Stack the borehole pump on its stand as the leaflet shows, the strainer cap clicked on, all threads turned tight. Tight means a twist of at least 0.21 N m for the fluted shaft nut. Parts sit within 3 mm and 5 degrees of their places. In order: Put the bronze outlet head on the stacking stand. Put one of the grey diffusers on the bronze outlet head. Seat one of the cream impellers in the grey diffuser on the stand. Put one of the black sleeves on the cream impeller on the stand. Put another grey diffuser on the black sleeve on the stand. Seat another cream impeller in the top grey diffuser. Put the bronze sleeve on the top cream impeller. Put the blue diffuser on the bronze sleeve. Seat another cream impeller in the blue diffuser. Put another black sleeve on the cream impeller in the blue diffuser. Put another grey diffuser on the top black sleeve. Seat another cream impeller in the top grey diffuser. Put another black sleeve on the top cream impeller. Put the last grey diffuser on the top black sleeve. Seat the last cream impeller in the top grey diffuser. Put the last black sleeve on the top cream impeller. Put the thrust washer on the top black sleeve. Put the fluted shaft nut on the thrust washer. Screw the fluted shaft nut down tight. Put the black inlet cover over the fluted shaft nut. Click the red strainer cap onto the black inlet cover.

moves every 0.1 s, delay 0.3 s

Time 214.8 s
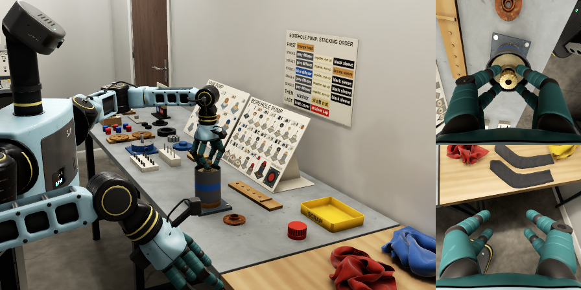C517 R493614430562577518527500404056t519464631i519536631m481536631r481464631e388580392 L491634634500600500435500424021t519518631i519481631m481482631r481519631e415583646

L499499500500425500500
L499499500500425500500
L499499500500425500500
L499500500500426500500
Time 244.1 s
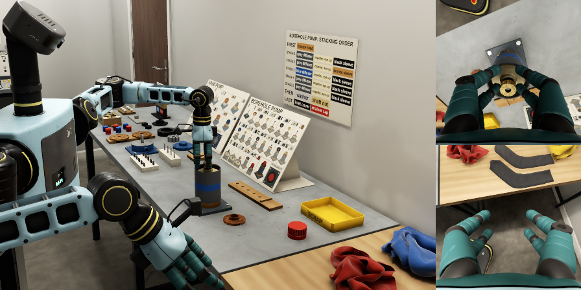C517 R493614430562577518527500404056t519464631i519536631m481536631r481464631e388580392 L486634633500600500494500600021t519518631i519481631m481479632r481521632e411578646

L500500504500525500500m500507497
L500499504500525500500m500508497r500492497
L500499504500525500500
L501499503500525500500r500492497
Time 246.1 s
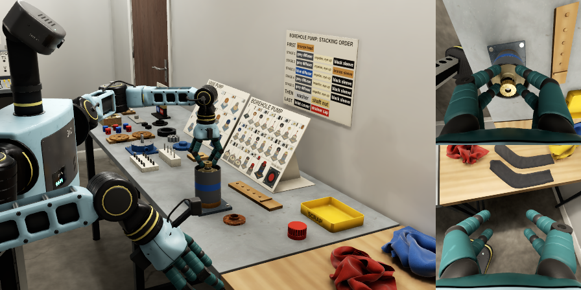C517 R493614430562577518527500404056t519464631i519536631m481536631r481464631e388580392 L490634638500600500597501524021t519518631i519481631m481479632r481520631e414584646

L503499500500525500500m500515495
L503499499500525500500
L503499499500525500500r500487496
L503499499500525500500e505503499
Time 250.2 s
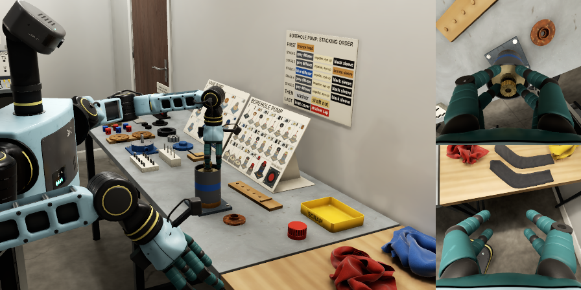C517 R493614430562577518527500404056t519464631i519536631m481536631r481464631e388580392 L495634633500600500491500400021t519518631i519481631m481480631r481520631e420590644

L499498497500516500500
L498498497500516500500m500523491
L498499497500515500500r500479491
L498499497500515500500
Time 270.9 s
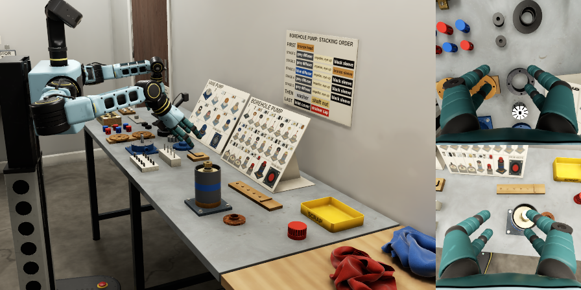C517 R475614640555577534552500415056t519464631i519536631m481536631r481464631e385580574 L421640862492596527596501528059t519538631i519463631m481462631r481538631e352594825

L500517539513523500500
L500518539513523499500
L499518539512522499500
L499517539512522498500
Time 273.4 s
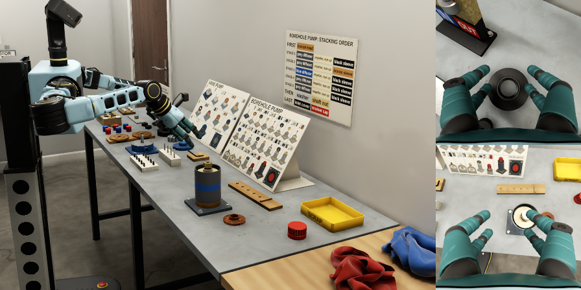C517 R475614640555577534552500415056t519464631i519536631m481536631r481464631e385580574 L422665902535577554584500446059t519538631i519463631m481462631r481538631e349599824

L499499499m500508500r500492500
Lm500512500r500488500
Lm500512500r500488500
L499499499m500511500r500489500
Lm500511500r500489500
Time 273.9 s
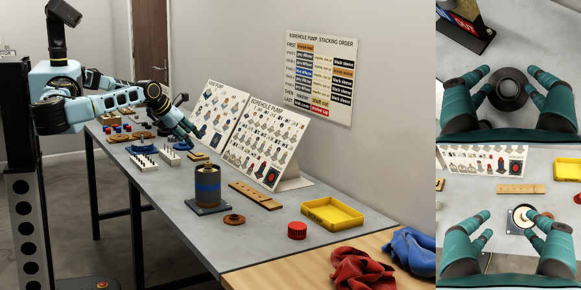C517 R475614640555577534552500415056t519464631i519536631m481536631r481464631e385580574 L422665902535577554584500446059t519538631i519463631m481465631r481535631e349599824

Lm500512499r500488499
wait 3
L499492499
L500484498
L501474489500503499500
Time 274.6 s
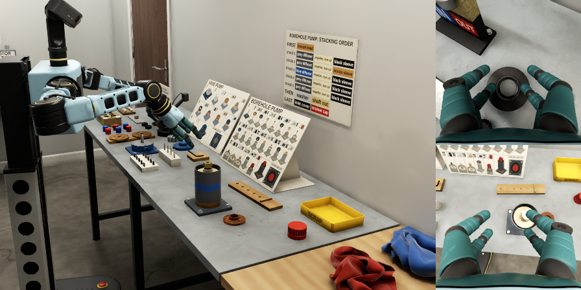C517 R475614640555577534552500415056t519464631i519536631m481536631r481464631e385580574 L422665902535577554584500446059t519538631i519463631m481470632r481529633e349599824

L503469477500506499500
L506470459500511500500
L509476444500514500500
L511481433500517500500
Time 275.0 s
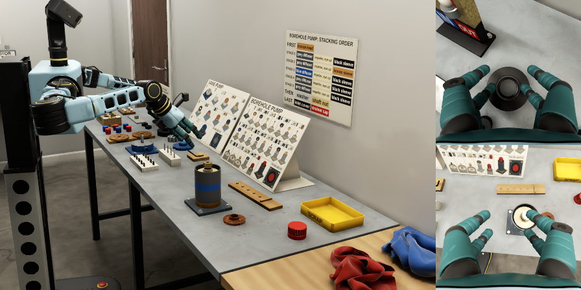C517 R475614640555577534552500415056t519464631i519536631m481536631r481464631e385580574 L423658898537576553582500443059t519538631i519463631m481470632r481529633e345594825

L511485428499518500500
L511487426499519500500
L511488426499519501500
L511488426499519501500
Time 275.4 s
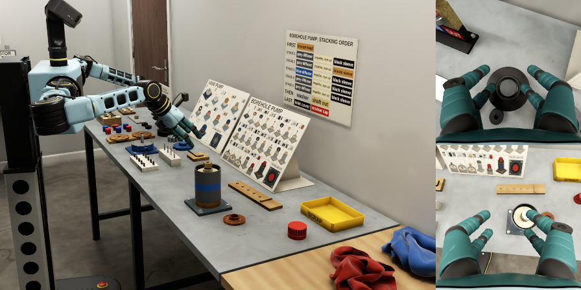C517 R475614640555577534552500415056t519464631i519536631m481536631r481464631e385580574 L426652881545576548572501431059t519538631i519463631m481470632r481529633e338580825

L511488427499519500500
L511487427499519500500
L511487427499519500500
L512487427499519500500
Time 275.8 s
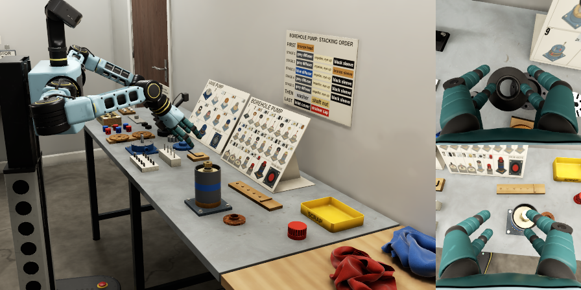C517 R475614640555577534552500415056t519464631i519536631m481536631r481464631e385580574 L430648858553576538557501418059t519538631i519463631m481470632r481529633e334571824

L512487427499520500500
L513487427499520500500
L514487428499520500500
L516486428499520500500
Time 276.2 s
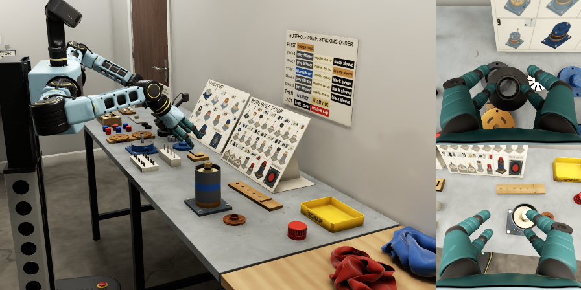C517 R475614640555577534552500415056t519464631i519536631m481536631r481464631e385580574 L435644835559576526540501408059t519538631i519463631m481470632r481529633e333568823

L517486429499519500500
L520486430500519500500
L522487431500519499500
L523487432500519499500
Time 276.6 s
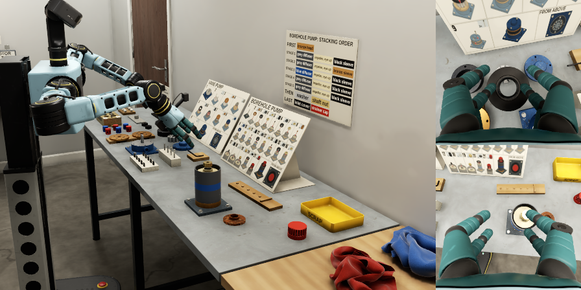C517 R475614640555577534552500415056t519464631i519536631m481536631r481464631e385580574 L440640812563577513519500402059t519538631i519463631m481470632r481529633e335573824

L523486432499519499500e537562496
L522486432499519500500e543559491
L520486430500519500500
L516486429500518500500
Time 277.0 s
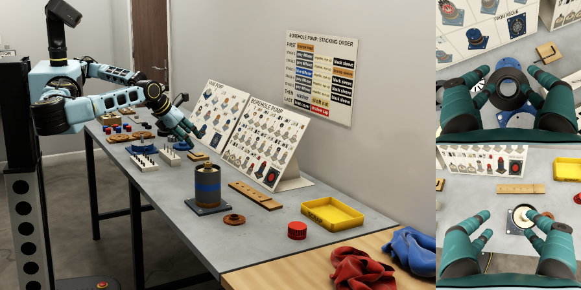C517 R475614640555577534552500415056t519464631i519536631m481536631r481464631e385580574 L447636791564577500499500400059t519538631i519463631m481470632r481529633e344590825

L512486428500518499500
L508487428500518499500
L504487427499518499500
L501487428499518500500
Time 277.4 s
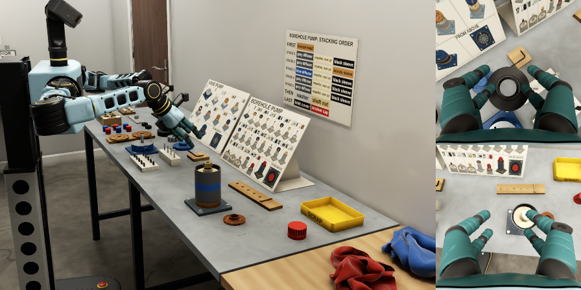C517 R475614640555577534552500415056t519464631i519536631m481536631r481464631e385580574 L453632768562577487479500402059t519538631i519463631m481470632r481529633e359606821

L499487428499518500500
L498487428500519500500
L498486428500519500500
L499486428500519500500
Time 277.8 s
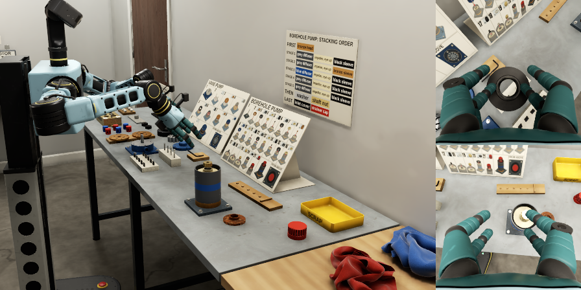C517 R475614640555577534552500415056t519464631i519536631m481536631r481464631e385580574 L454628742558577474459500409059t519538631i519463631m481470632r481529633e374613812

L501486428499519499500
L504487429499518499500
L507487432499518500500
L507488440499516500500
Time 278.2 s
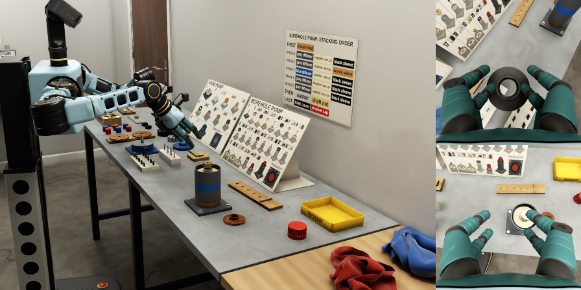C517 R475614639555577534552500415056t519464631i519536631m481536631r481464631e385580574 L455624721552577464443500418059t519538631i519463631m481470632r481529633e389615800

L506490451499513500500
L504493468499509499500e515497475
hold
hold
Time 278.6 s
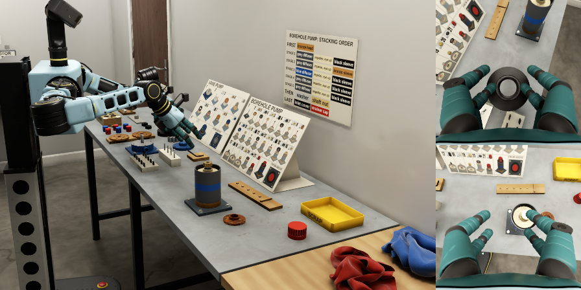C517 R475614639555577534552500415056t519464631i519536631m481536631r481464631e385580574 L457621699544577454428500430059t519538631i519463631m481470632r481529633e401613787

hold
hold
hold
hold
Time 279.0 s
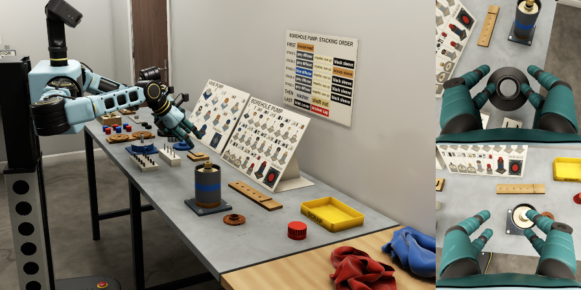C517 R475614640555577534552500415056t519464631i519536631m481536631r481464631e385580574 L457620697543577452426500433059t519538631i519463631m481470632r481529633e402613784

hold
L498499502
L498499503
hold
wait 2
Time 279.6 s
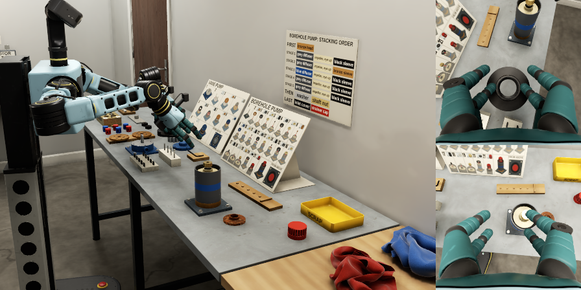C517 R475614639555577534552500415056t519464631i519536631m481536631r481464631e385580574 L457620697543576452426500433059t519538631i519463631m481470632r481529633e402613784

hold
B501497500
B503490500
B506480500
B510470500
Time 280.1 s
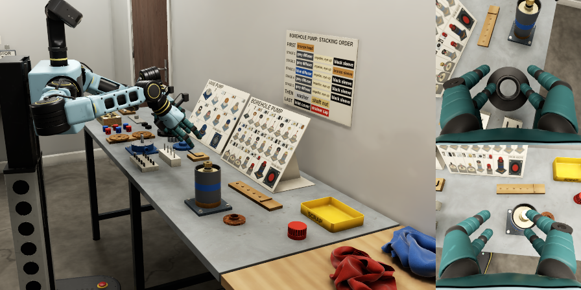C517 R475614639555577534552500415056t519464631i519536631m481536631r481464631e385580574 L457620697543576452426500433059t519538631i519463631m481470632r481529633e402613784

B513461501
B515453501
B516447501
B518444500
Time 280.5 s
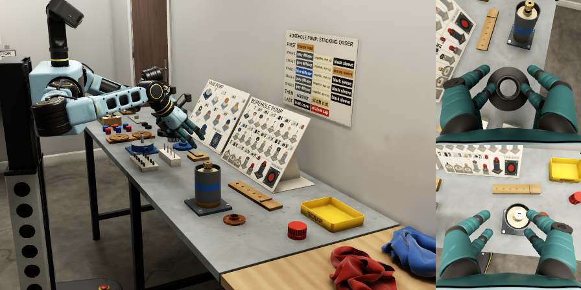C517 R480614631555577534552500415056t519464631i519536631m481536631r481464631e392580563 L462620689544576452426500433059t519538631i519463631m481470632r481529633e409613773

B518442500
B518442501
B518445501
B517449500
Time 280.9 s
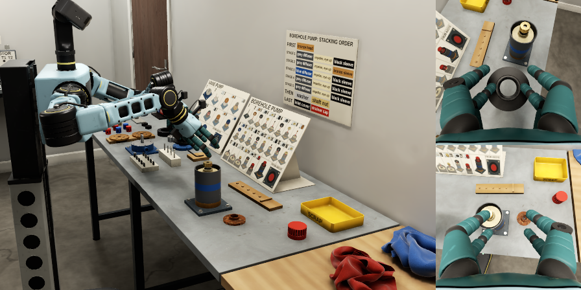C517 R495614606555577534553500415056t519464631i519536631m481536631r481464631e404580541 L476620664544576452426500432059t519538631i519463631m481470632r481529633e421613750

L498499503500500500500 B514455500
B512462501
B509471501
B506481500
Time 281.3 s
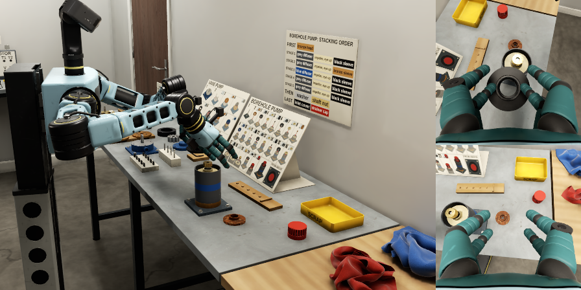C517 R506614587554577534553501415056t519464631i519536631m481536631r481464631e416580520 L487620645543577453426500432059t519538631i519463631m481470632r481529633e433613730

B503492500
hold
hold
hold
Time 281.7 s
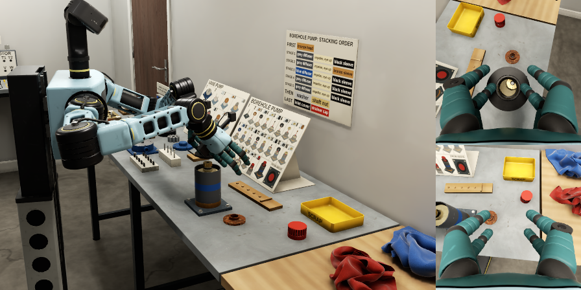C517 R512614577554577534553501415056t519464631i519536631m481536631r481464631e421580512 L493620634543577453426500432059t519538631i519463631m481470632r481529633e437613722

hold
hold
hold
hold
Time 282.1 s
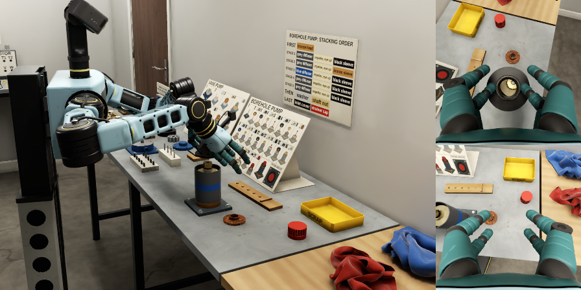C517 R511614578554577534553500415056t519464631i519536631m481536631r481464631e421580512 L493620636544577453427500432059t519538631i519463631m481470632r481529633e437613722

hold
hold
hold
L499501498500504500500
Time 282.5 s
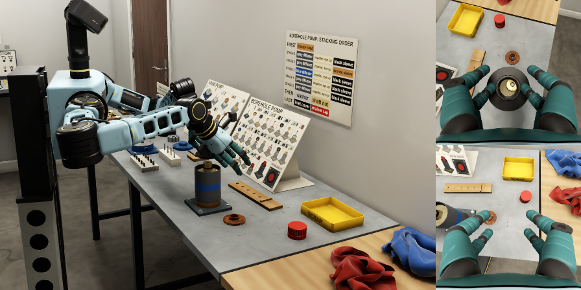C517 R511614578554577534553500415056t519464631i519536631m481536631r481464631e421580512 L493620635544577453426500432059t519538631i519463631m481470632r481529633e437613722

L498502496500509500500
L498504494500514500500
L497505492500518500500
L498505492500518500500
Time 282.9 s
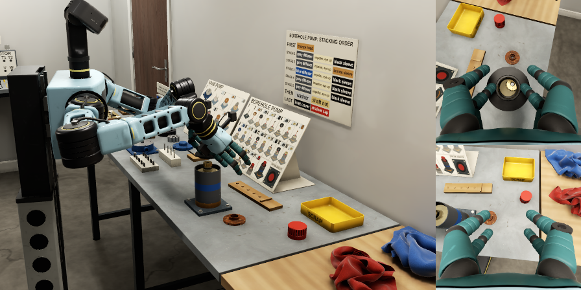C517 R511614578554577534553500415056t519464631i519536631m481536631r481464631e421580512 L493620635543577452425500434059t519538631i519463631m481470632r481529633e437613722

L498505493500516500500
hold
L498501498
L498500500499502500500
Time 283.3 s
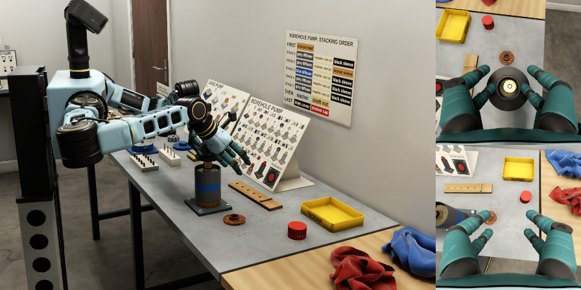C517 R511614578554577534553500415056t519464631i519536631m481536631r481464631e421580512 L492622632533577445414500448059t519538631i519463631m481470632r481529633e438612721

hold
hold
hold
L498506502
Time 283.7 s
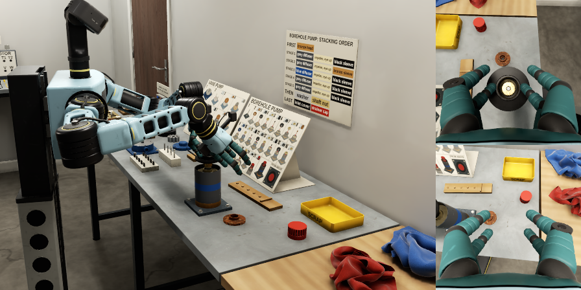C517 R511614578554577534553500415056t519464631i519536631m481536631r481464631e421580512 L492623631529577443411500454059t519538631i519463631m481470632r481529633e438613721

L498513502
L498517502
L498517502
L498515502
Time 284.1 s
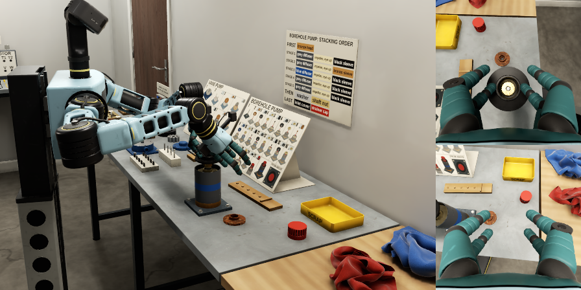C517 R511614578554577534553500415056t519464631i519536631m481536631r481464631e421580512 L492624631529577443411500454059t519538631i519463631m481470632r481529633e437613721

L499512501
L499507501
hold
hold
